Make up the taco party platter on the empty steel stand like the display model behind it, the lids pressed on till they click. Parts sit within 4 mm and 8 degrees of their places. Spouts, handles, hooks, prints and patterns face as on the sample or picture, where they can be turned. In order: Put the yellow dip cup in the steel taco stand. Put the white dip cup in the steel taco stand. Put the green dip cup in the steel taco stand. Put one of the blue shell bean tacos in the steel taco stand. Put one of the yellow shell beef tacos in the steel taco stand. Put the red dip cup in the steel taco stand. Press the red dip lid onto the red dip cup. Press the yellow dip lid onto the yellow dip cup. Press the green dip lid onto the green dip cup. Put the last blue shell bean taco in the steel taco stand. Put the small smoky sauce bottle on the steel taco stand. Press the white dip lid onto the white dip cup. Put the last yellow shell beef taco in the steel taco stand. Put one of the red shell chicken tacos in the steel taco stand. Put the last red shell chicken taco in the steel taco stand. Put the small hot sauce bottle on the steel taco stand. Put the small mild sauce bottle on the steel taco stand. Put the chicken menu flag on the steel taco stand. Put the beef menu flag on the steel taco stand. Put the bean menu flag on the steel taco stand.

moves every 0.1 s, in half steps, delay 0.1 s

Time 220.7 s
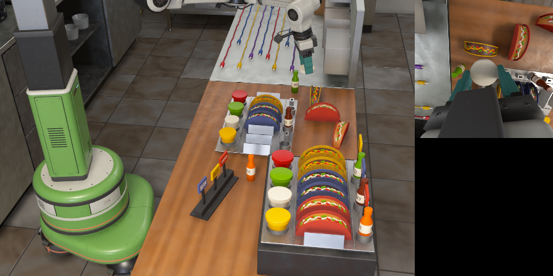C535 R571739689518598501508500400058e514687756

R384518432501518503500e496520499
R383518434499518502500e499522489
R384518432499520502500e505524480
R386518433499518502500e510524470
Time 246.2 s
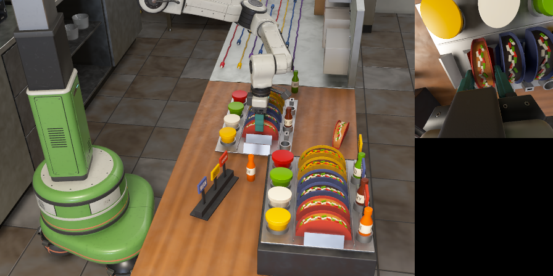C535 R530763635500600500520500598045e527693717

R500476500
R500456500
R500440500
R500432500
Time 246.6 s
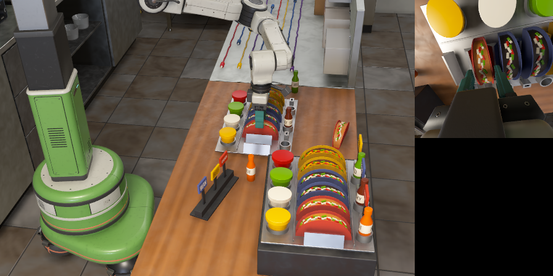C535 R531758635500600500520500598045e528691718

R500432500e509460499
R498448499e506468500
R498468499e503482497
R500486500e501492496
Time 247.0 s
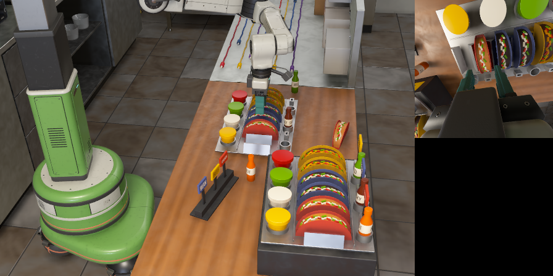C535 R530744635500600500520500598045e529683718

hold
hold
hold
B502499500
B508497500
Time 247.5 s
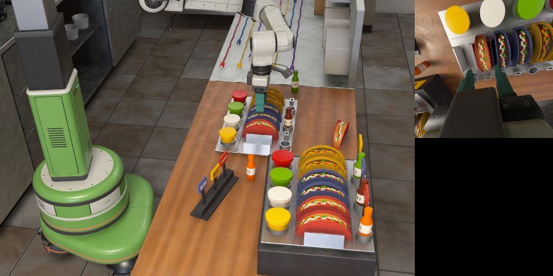C535 R531743635500600500520500598045e529682718

B516494500
B523491500
B528489500
B530488500
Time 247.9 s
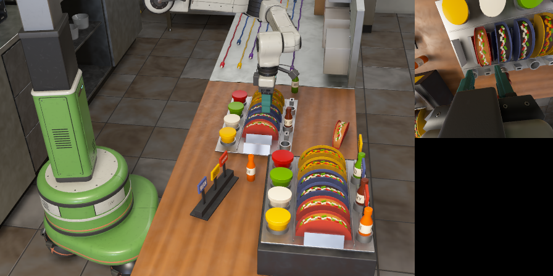C535 R537743633500600500520500598045e536682715

B529488500
B525490500
B518493500
B510496500
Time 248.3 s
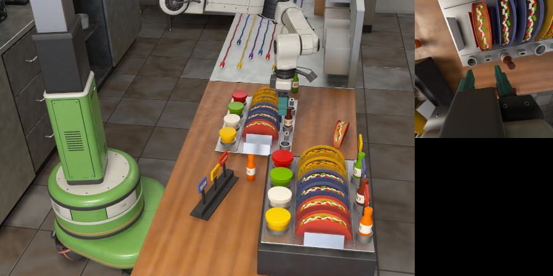C535 R550743628500600500520500598045e549682711

hold
hold
hold
hold
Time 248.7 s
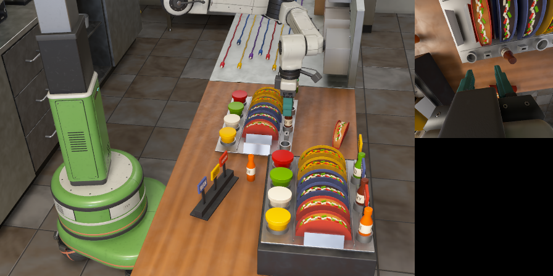C535 R552743627500600500520500598045e551682710

R506500500500494500500
R515500501500488500500
R528502503500478500500
R543504504500466500500
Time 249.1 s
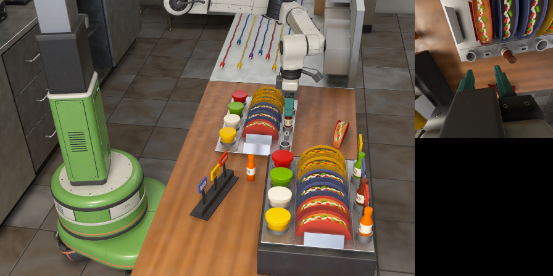C535 R554743627500600500516500599045e551682710

R559506506500452500500
R571508508500442500500
R581508509500434500500e501502492
R586510509501430498500e501496490
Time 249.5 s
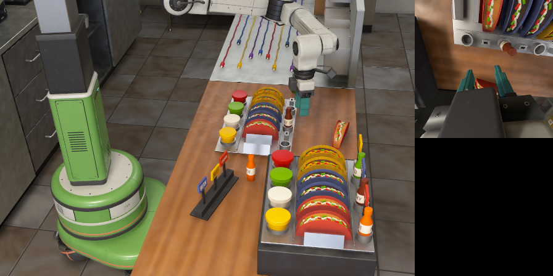C535 R568744629499600500476500597045e551684709

R588510509501430498500
R586512509501430498500
R582516507501434498500
R576520507500438500500
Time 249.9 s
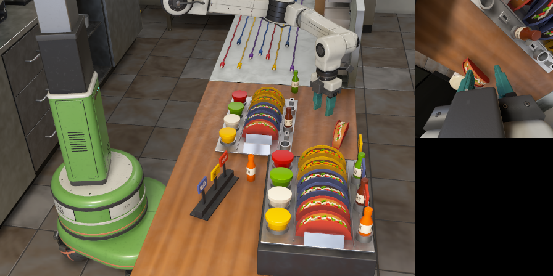C535 R585747631500600500435500576045e551684706

R563526507498450499500
R549530506499462497500
R527530503501478498500
R513524500501490498500
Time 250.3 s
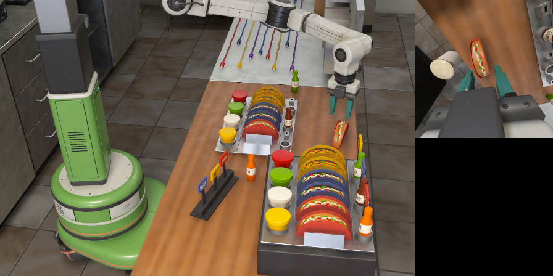C535 R599753632499600500410500544045e551687698

R504512499501496498500
hold
hold
R500508500
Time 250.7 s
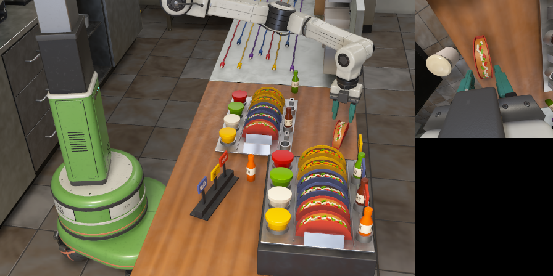C535 R600755632500600500409500542045e551688698

R500518500
R498532499e498510495
R498538499e496514494
R500534500e496514494
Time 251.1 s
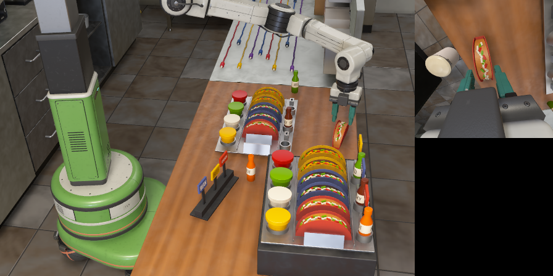C535 R600761632500600500409500542045e550691697

R500524500
hold
hold
R500500500
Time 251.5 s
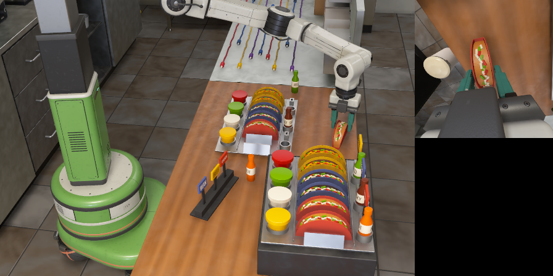C535 R600765632500600500409500542045e550692696

R500500500
R500500500500500500495
hold
hold
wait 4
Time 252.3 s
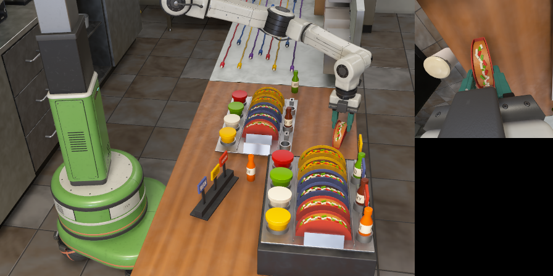C535 R600765632500600500409500542040e550692696

hold
hold
R498498499500500500497
hold
hold
R500500500
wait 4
R500488500
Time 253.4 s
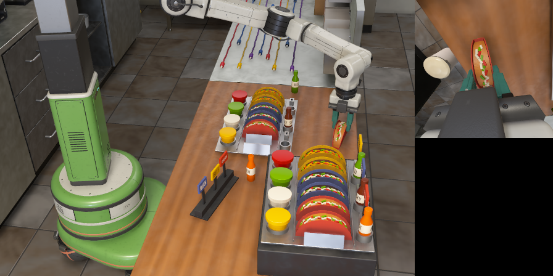C535 R600765632500600500409500542037e550692696

R496476499500498500500
R484464490500490500500
R471460479500478500500
R454456467500462500500
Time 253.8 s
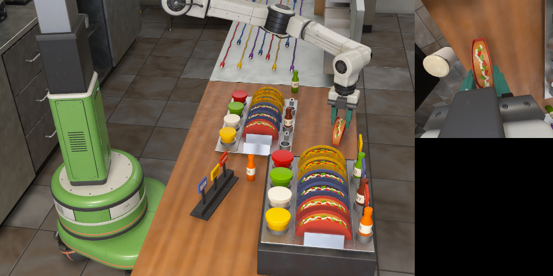C535 R598760631500600500407500537037e550690697

R436456459500450500500
R418458457500438500500e502488505
R406460459500430500500
R400462463499426502500
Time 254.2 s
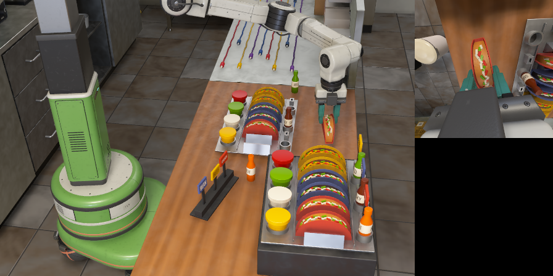C535 R583751622501600500400501498037e551688698

R399464469499426502500
R397468479499426502500e498508499
R395472487499426502500e497508501
R393478497499426502500e497512503
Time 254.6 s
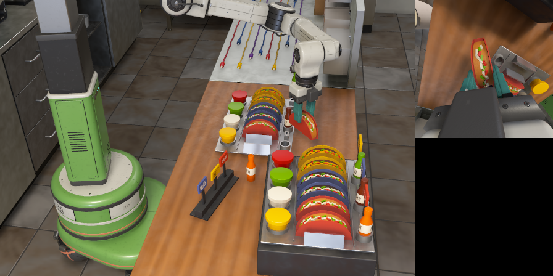C535 R562743616500600500416500446037e551689698

R395484504500426500500
R396496513500428500500
R401510517499432502500e495514507
R419530519501444503500e497512509
